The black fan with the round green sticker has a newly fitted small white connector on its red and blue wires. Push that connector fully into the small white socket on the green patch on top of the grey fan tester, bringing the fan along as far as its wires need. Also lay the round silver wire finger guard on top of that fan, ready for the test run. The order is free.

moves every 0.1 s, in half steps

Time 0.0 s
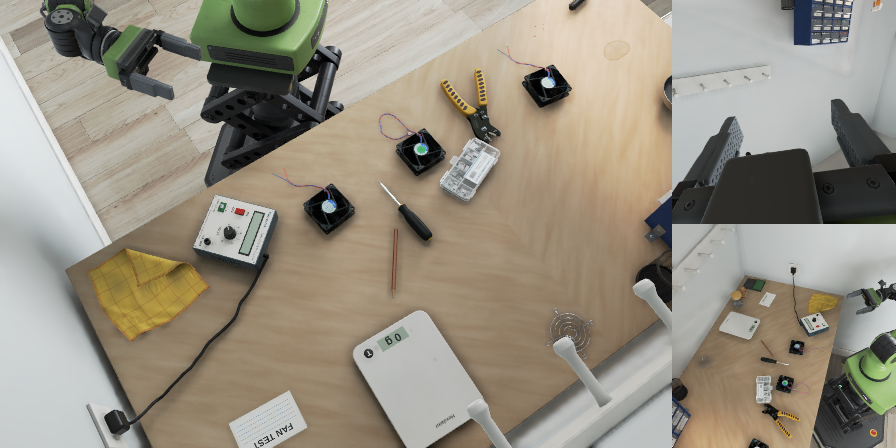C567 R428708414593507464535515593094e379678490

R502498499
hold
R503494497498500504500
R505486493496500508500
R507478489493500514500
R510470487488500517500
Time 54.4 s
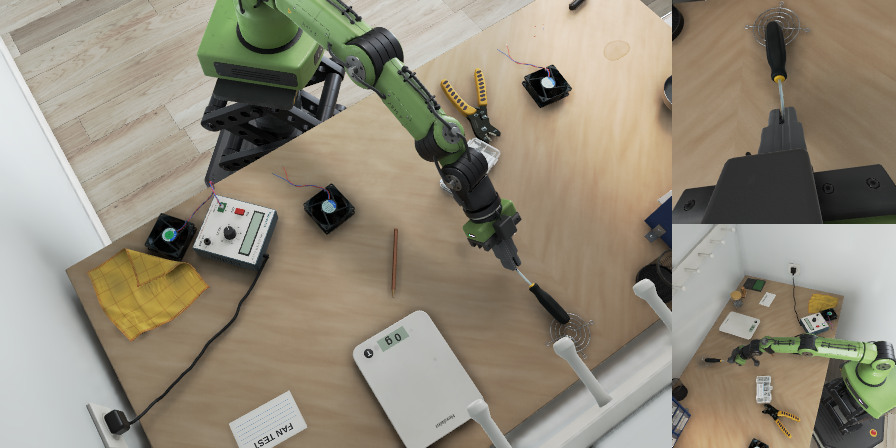C567 R578774344547571447426500433003e510711422

hold
hold
R497504500503500500500
R497512500504500502500
R496514501
R497508503
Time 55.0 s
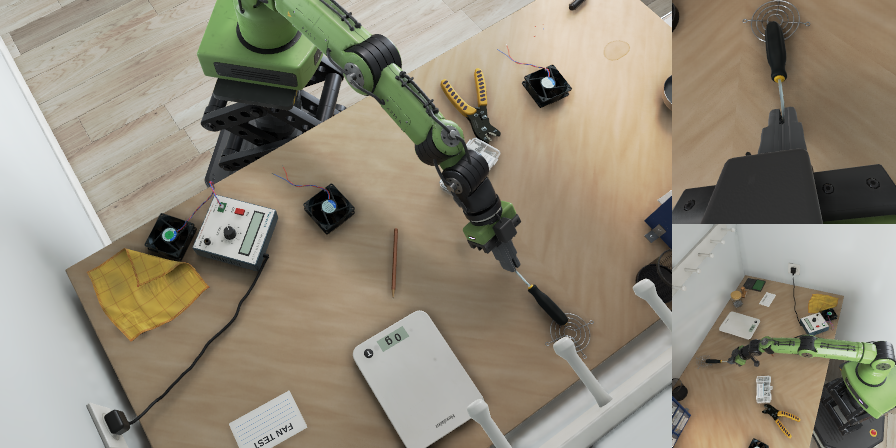C567 R578776344546572449426500433003e509715422

R497504503
hold
R492500509501500502500
R486496517
R479494522503500503500
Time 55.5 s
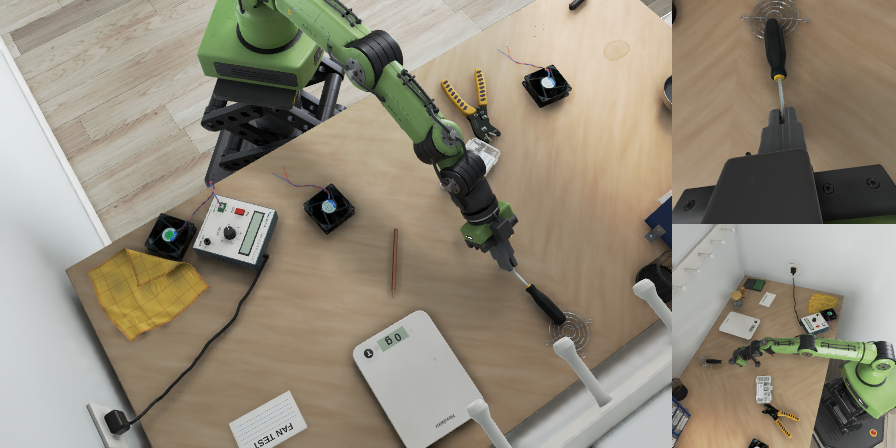C567 R577777345546572448426500433003e510711422

R479492525
R479494522501500502500
R481494521501500502500
R486494514
hold
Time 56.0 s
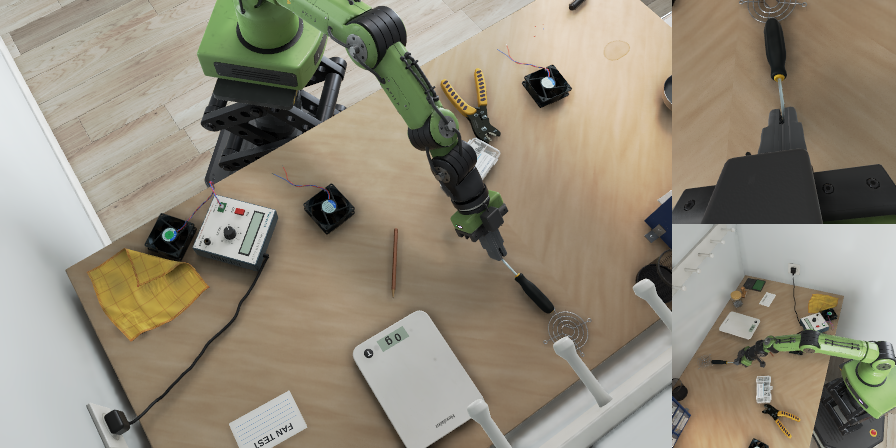C567 R572776351545574450426500433003e511700425

hold
hold
R498500501499500498509
R497502503
R495502504
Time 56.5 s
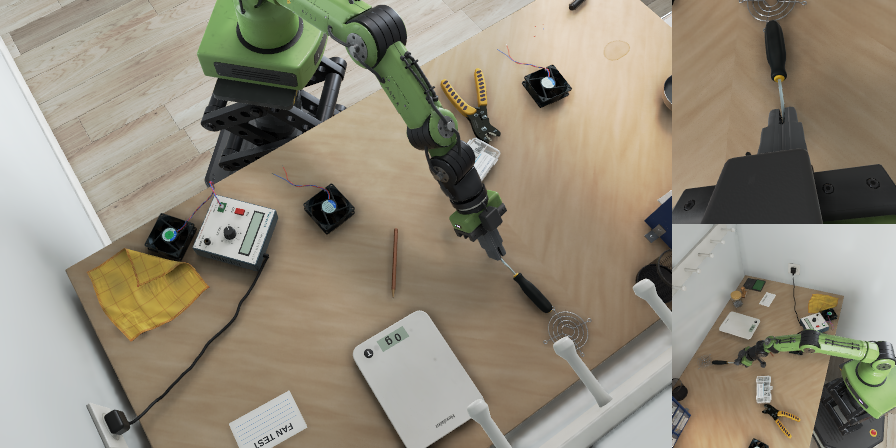C567 R572777351545574450426500433004e511700425

R495500504
R497496503496500495500
R500488500492500491500
R502482499488502489500
R502478499485502489509
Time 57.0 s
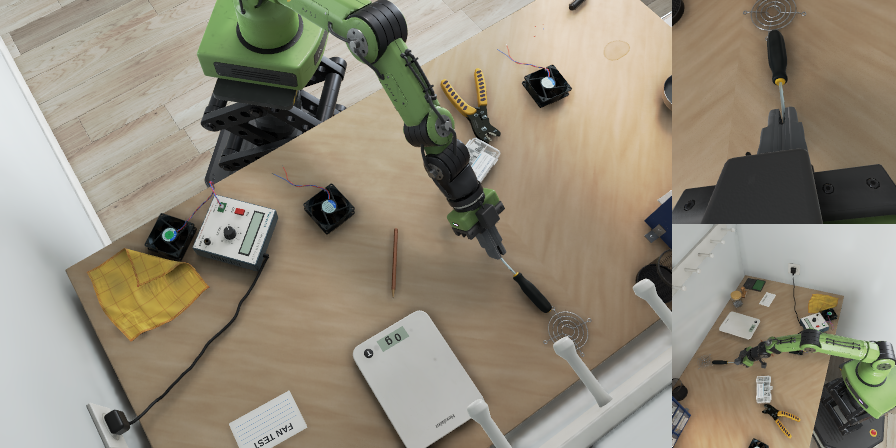C567 R572775351549568445425500434004e511698426

R502478499484500487500
R500478497486500486500
R502480499486500486500
R502482499486500486500
R502482499485500489500
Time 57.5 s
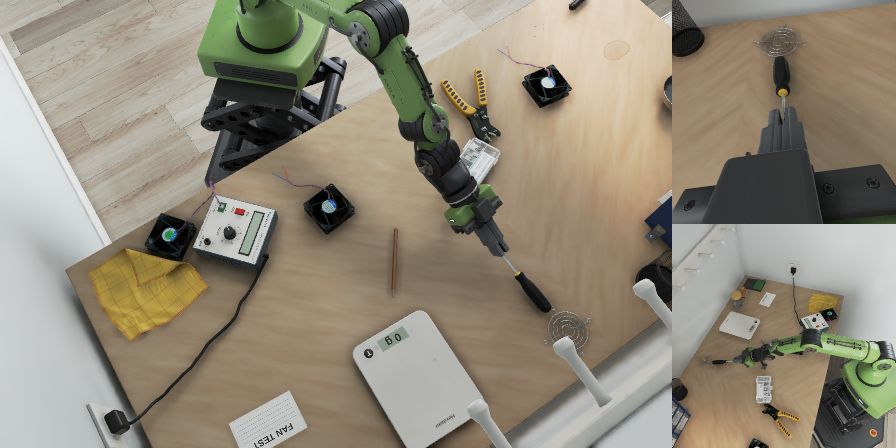C567 R572771350556554437425500434004e511696427

R502482499485500489500
R502486499490500491500
R500490500494500492500
hold
hold
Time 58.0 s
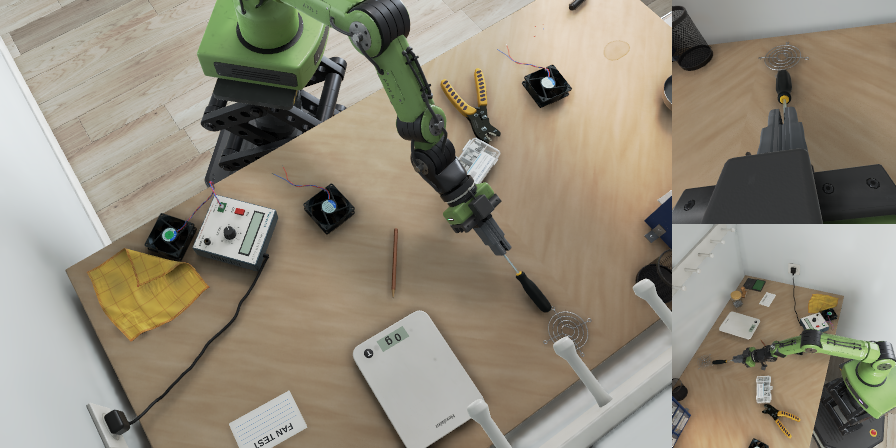C567 R573769350559546434425500434004e512696427

hold
R498498501500500500490
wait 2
R500494500
R504484492
R512472483
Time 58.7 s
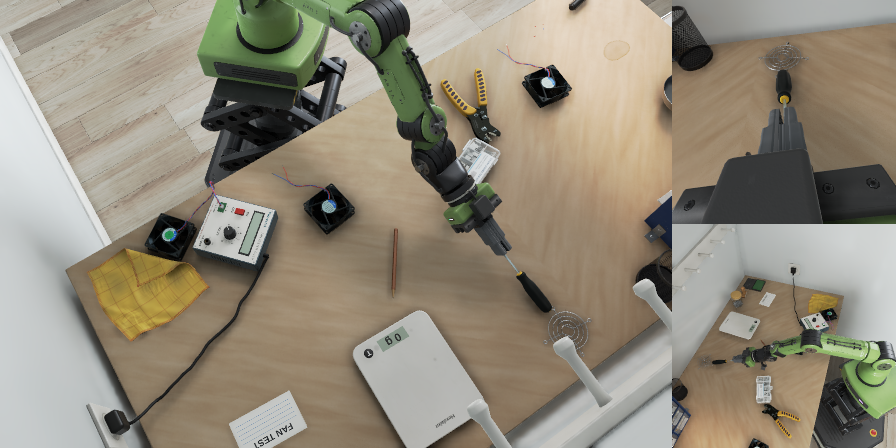C567 R573769350559546434425500434003e512696427

R523476471
R532488463
R535498458
R532500460
R522504474
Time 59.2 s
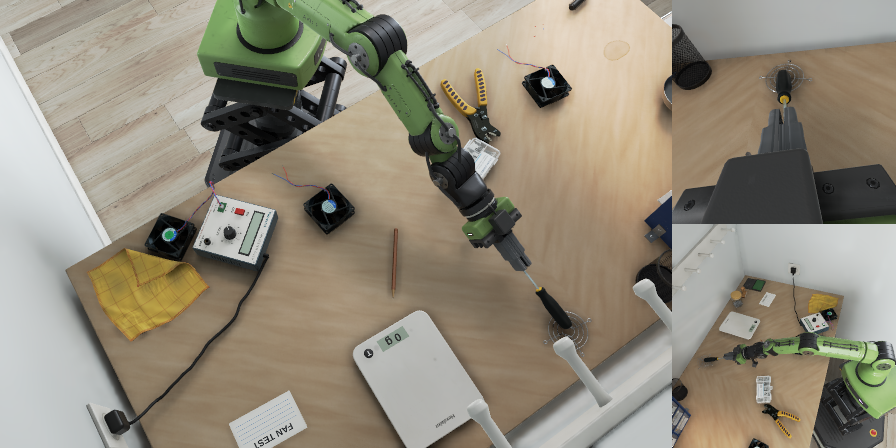C567 R581766340559547434425500434003e511707424

R513510487
R503510495
R499510498
R495504504
R491502510
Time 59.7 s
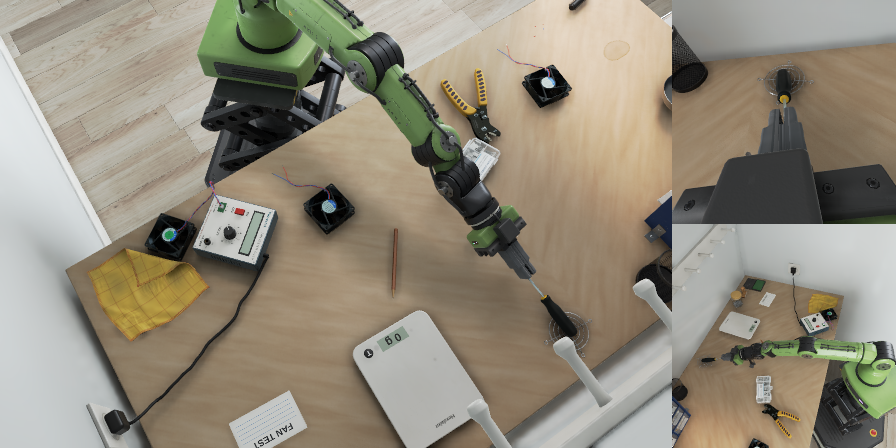C567 R583769338559546434425500434003e510715423

R486498517
R481498524
R476498528
R476498528
R475498526
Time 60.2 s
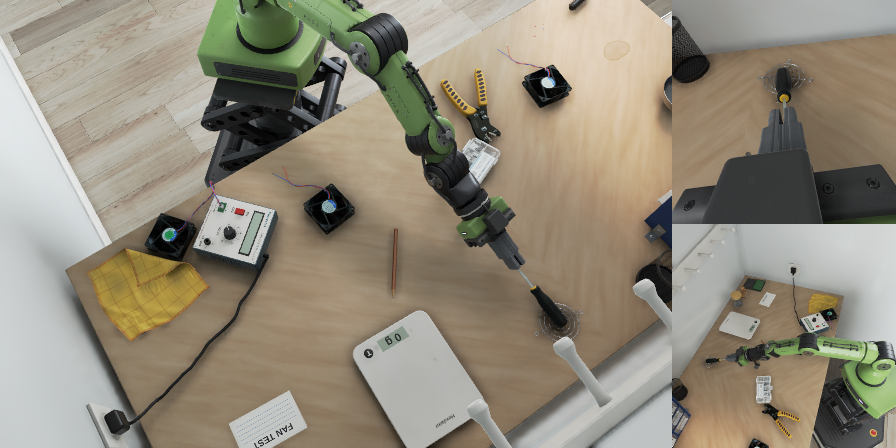C567 R578769343559546434425500434003e512704425

R476498525
R476498525
R479498525
R486498517
hold
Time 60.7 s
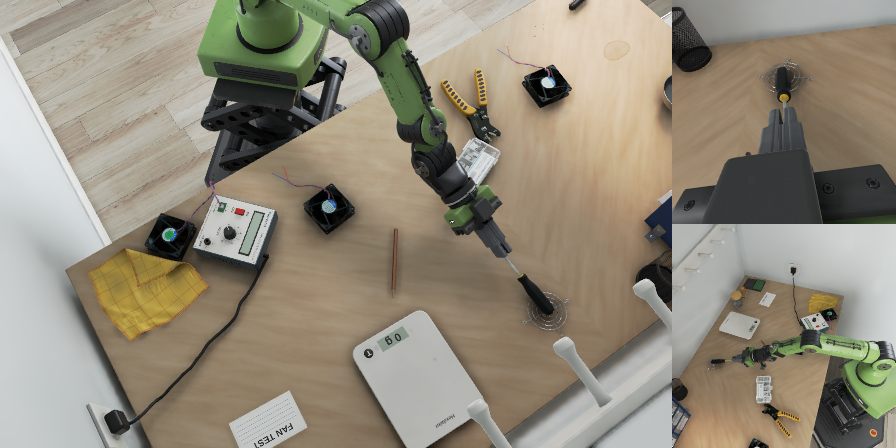C567 R573769349559546434425500434003e512697427

hold
hold
hold
R487498513501500502500
R475496526
R465494539503500503500
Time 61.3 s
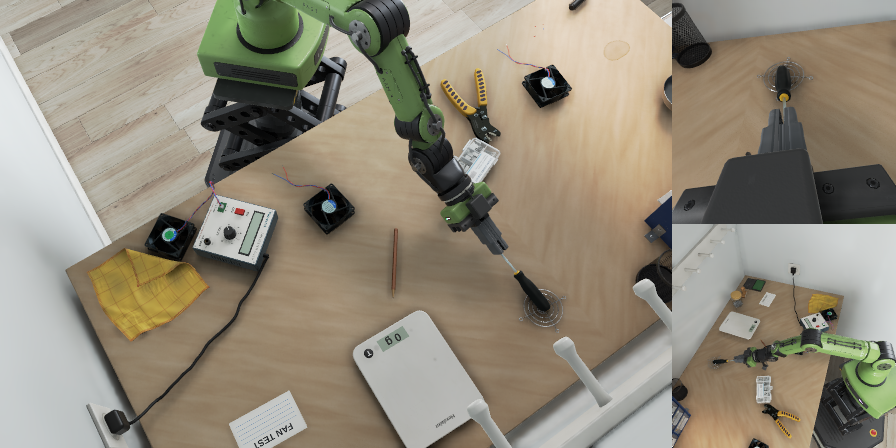C567 R571769351559547434425500434003e511694428

R461494543503500503500
R459494547504500505500
R456494547
R457494546504500502500
R457494546504500502500
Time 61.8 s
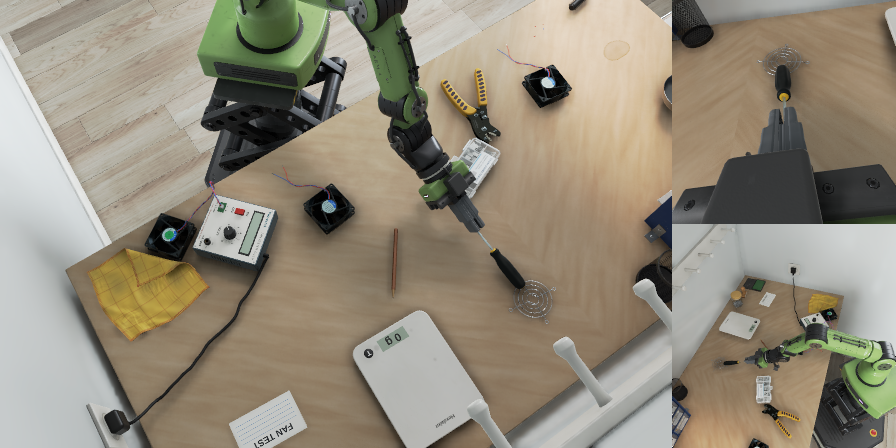C567 R560768363558550435425500434003e510684431

R459494547504500505500
R457494549504500505500
R459494544
R464494538504500502500
R472494531
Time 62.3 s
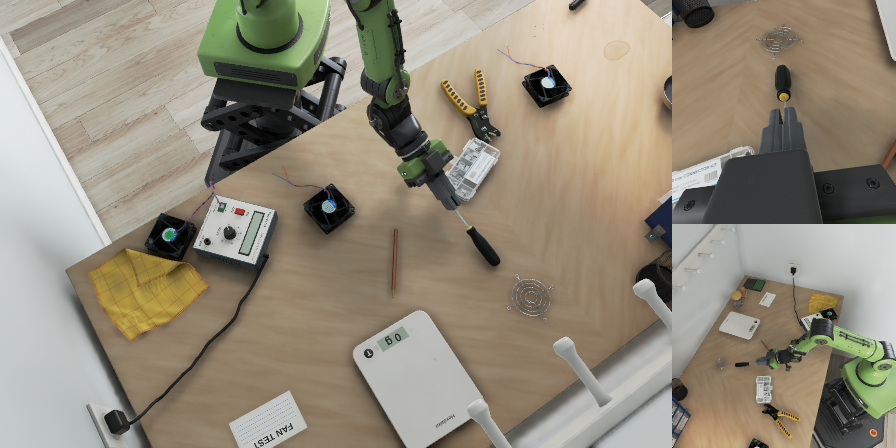C567 R550767375556554437425500434003e508676435

R478494524501500502500
R487486513
R492478506
R494472505
R491470508
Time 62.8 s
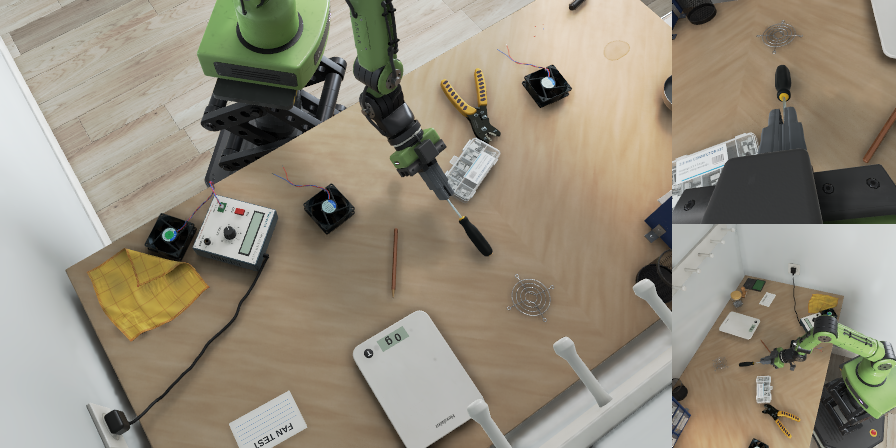C567 R547764378555555438425500434003e505671437

R489474512500500500500
R489482512
R494490508
hold
hold
hold
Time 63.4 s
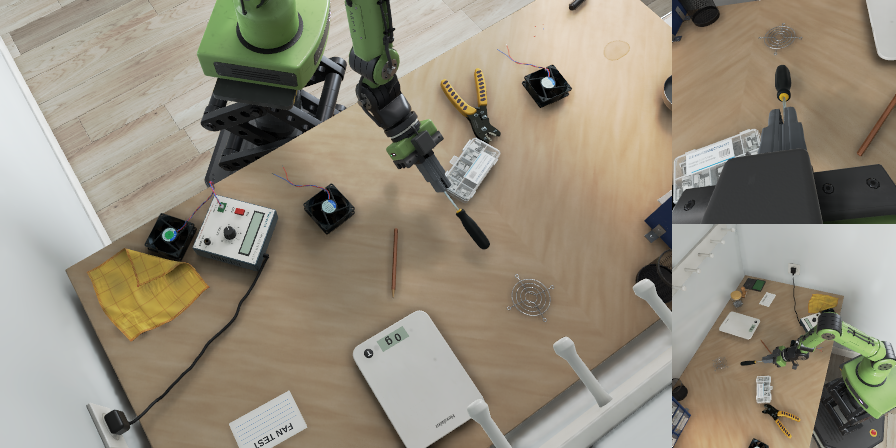C567 R545760380555555438425500434003e504667439

hold
R497498500
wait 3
R521492475505500503500
R545486447509500508500
R556484433510500509500
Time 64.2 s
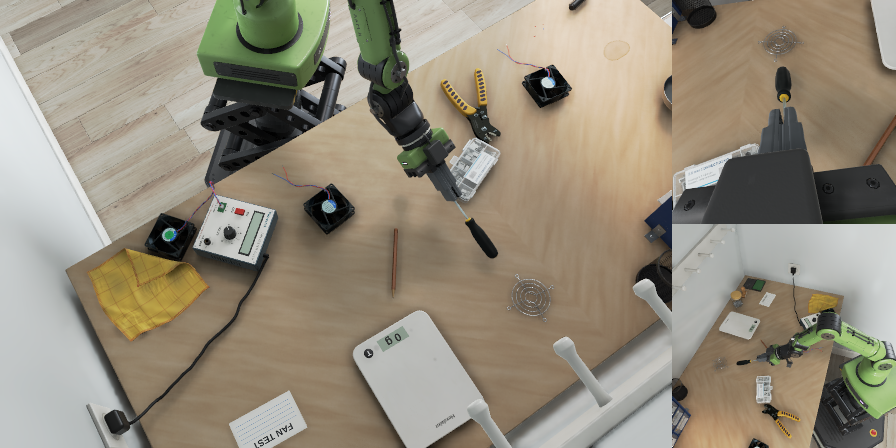C567 R551759373553560440425500434003e504668438

R556484436510500509500
R554482437512500511500
R554482437512500511500
R553484438510500509500
R548490445508500506500
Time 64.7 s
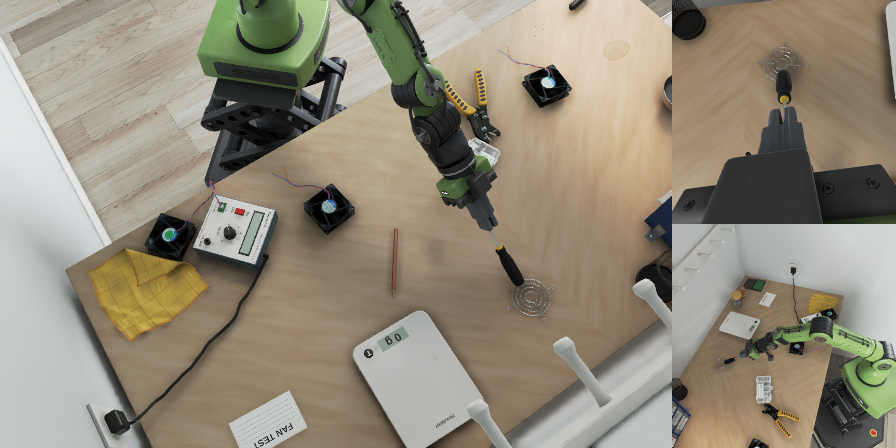C567 R565756356547571447425500434003e506677432

R536500459505500503500
R524508472503500503500
R513510484
R506508495
R500508500
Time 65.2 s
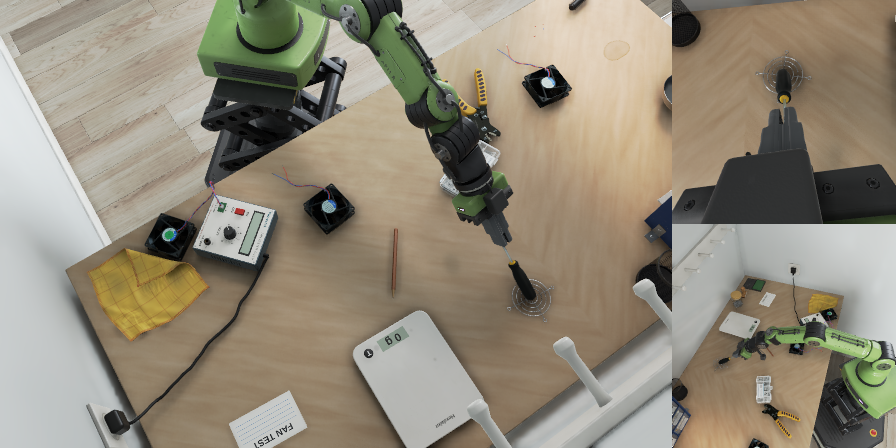C567 R570759351545573449425500434003e508687428

R498510501
R498508501
R497506503
R492502509
R486500517
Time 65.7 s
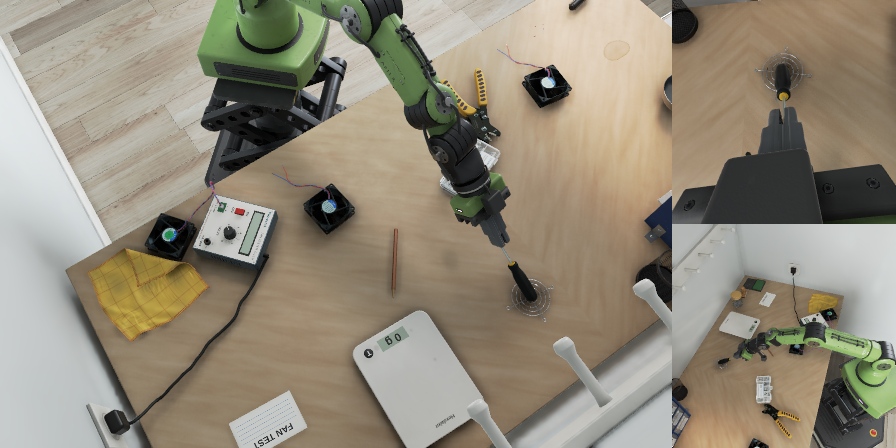C567 R570761352546573448425500434003e508687428

R481498521
R478498524
R473498527
R472498531
R472498531
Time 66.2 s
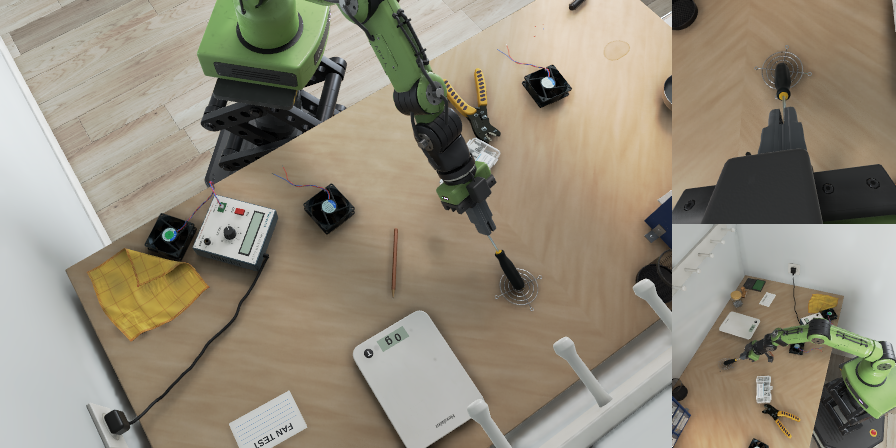C567 R564761359546572448425500434003e507680431

R472498531
R472498531
R472498531
R473500530
R472500531
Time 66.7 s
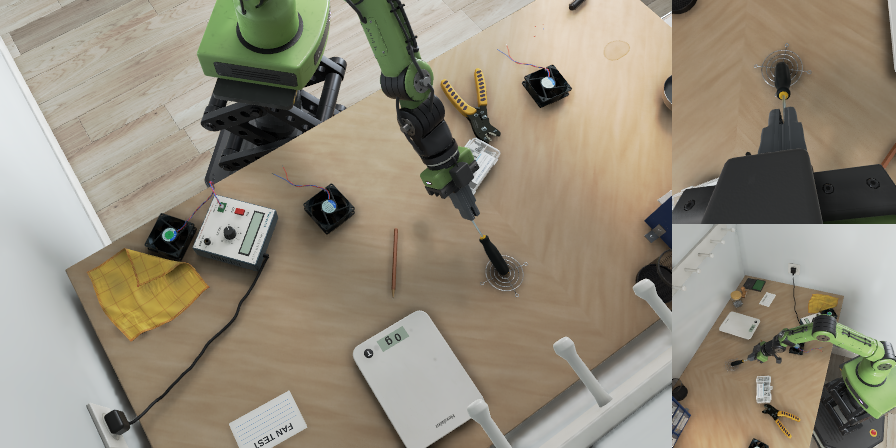C567 R557761367546572448425500434003e505673435

R472500531
R470498530
R472498529
R475498529
R483498520
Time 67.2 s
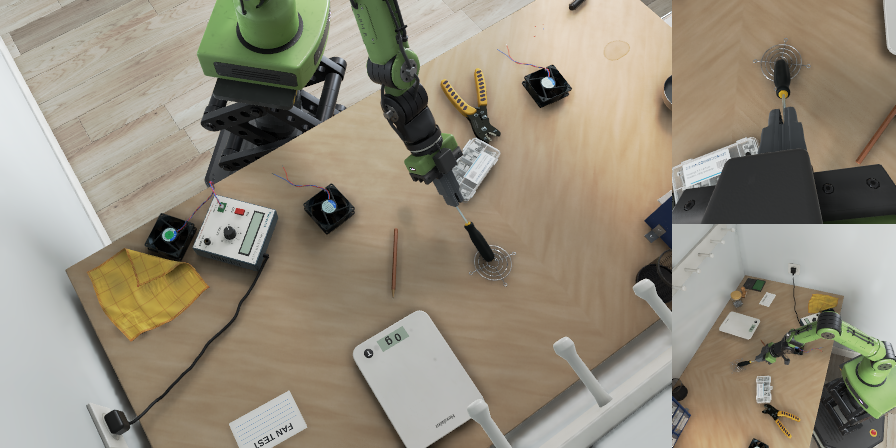C567 R550762374545573448425500434003e503667438

hold
hold
hold
R497484503
R492472506
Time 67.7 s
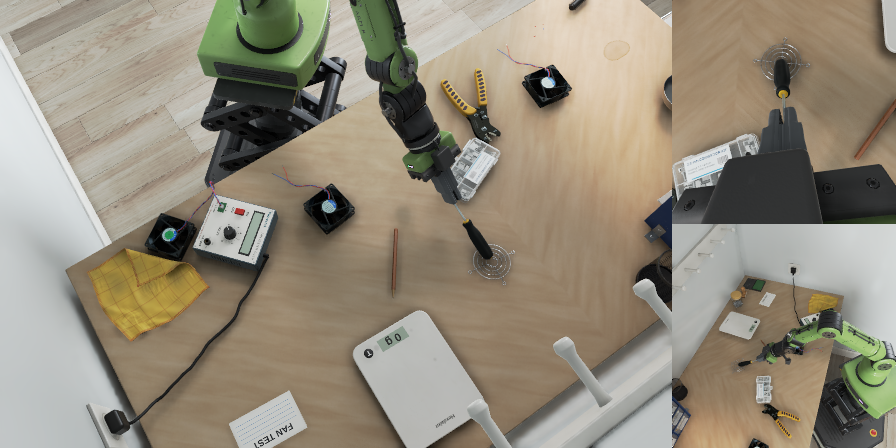C567 R550761374545573449425500434003e503666439

R479474512497502497500
R463488518496504495500e492482515
R447502523492506494500
R438508528491506492500
R432512531491506492500
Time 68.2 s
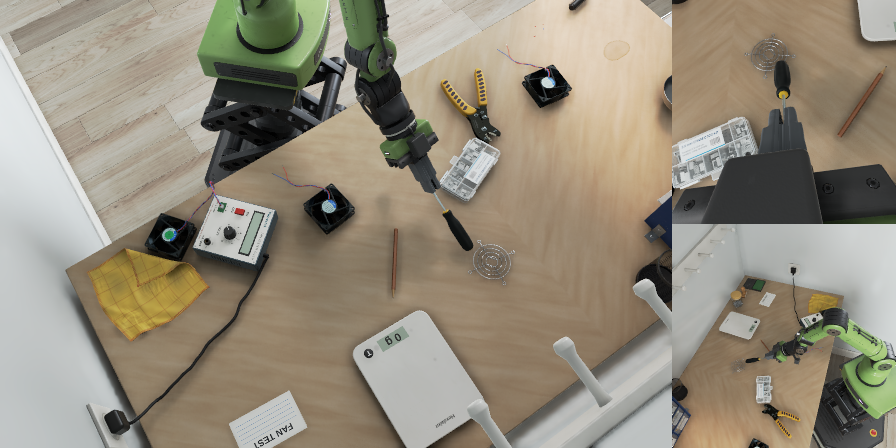C567 R538759380547568443423500437003e500662441

R432514531491508492500
R432514531491508492500
R435514531492506494500
R446518526492504494500
R461520522492504494500
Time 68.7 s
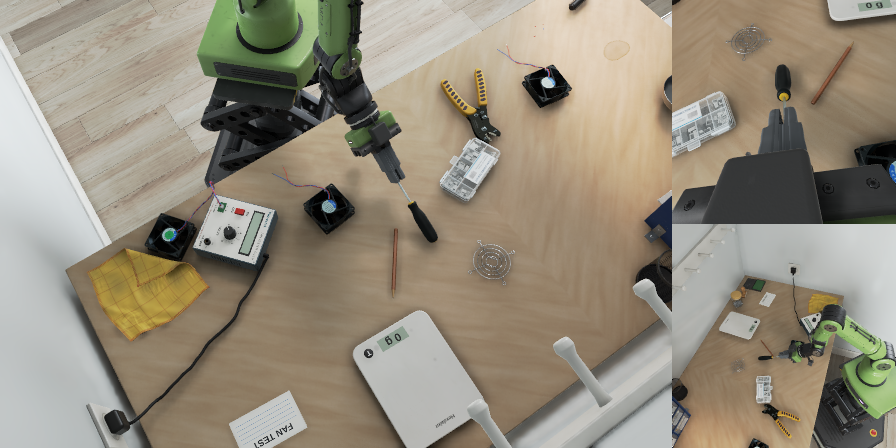C567 R523763387547561436419500441003e497664436

R477522519493502495500
R484524516
R490526513497500497500
R491528510
R492530509
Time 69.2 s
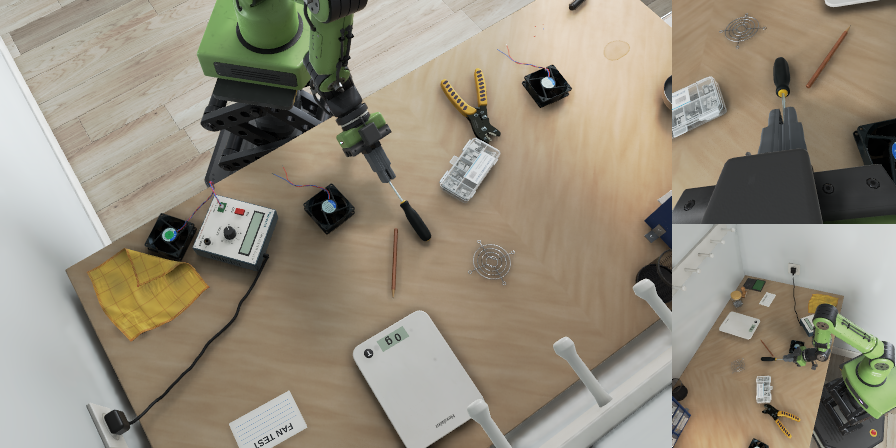C567 R519771391548557433419500442003e494673426

R494528508
R495528507
R497530505
R497530505
R495526504
